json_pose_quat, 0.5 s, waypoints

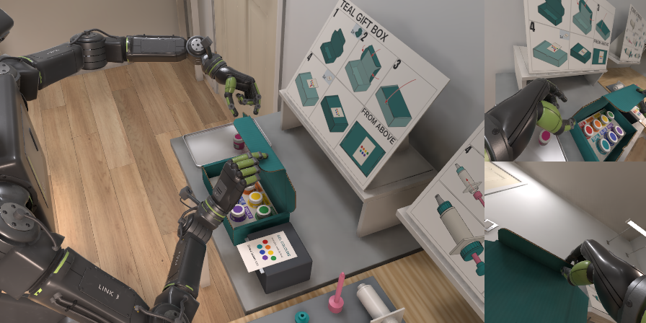R 559 -54 193, 99 15 5, -5 -1 100, 0, tips 15 49 121, 16 60 125, 7 45 63, -10 42 56, -22 42 51. L 611 184 156, -17 -80 -57, -98 20 0, 24, tips 15 -20 124, 15 -74 126, 7 -43 74, -10 -40 66, -21 -39 60. Base. Camera 227 -794 951, 26 68 -68, 93 -36 -1
{"right": {"position": [0.559, -0.054, 0.193], "rotation": [0.473, 0.449, 0.522, 0.550], "gripper": 0.000, "thumb": [0.015, 0.049, 0.121], "index": [0.016, 0.060, 0.125], "middle": [0.007, 0.045, 0.063], "ring": [-0.010, 0.042, 0.056], "little": [-0.022, 0.042, 0.051]}, "left": {"position": [0.611, 0.184, 0.156], "rotation": [0.358, 0.559, -0.689, 0.292], "gripper": 0.024, "thumb": [0.015, -0.020, 0.124], "index": [0.015, -0.074, 0.126], "middle": [0.007, -0.043, 0.074], "ring": [-0.010, -0.040, 0.066], "little": [-0.021, -0.039, 0.060]}, "base": [0.000, 0.000, 0.000]}

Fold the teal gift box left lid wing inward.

{"right": {"position": [0.577, -0.055, 0.178], "rotation": [0.471, 0.451, 0.527, 0.545], "thumb": [0.020, 0.077, 0.104], "index": [0.025, 0.017, 0.098], "ring": [-0.010, 0.043, 0.056], "little": [-0.021, 0.041, 0.052]}, "left": {"position": [0.611, 0.184, 0.155], "rotation": [0.359, 0.559, -0.688, 0.292], "index": [0.015, -0.073, 0.125]}}
